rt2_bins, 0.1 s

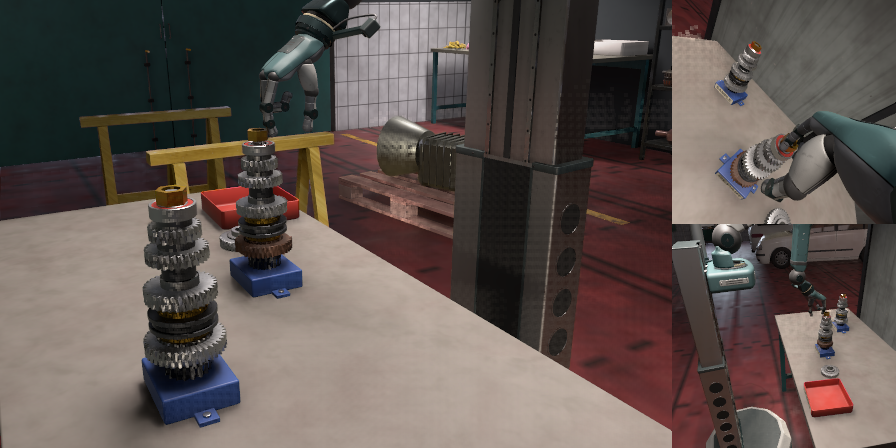R 466 7 1032, 0 0 -100, 100 -3 0, 31, tips 15 14 125, 18 77 126, 6 43 74. Base. Camera 984 871 1201, -54 -78 -31, -82 58 -2

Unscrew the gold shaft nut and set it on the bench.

0 133 124 128 128 128 126 170 128 128 128 128 128 128 128 128 128 128 128 128
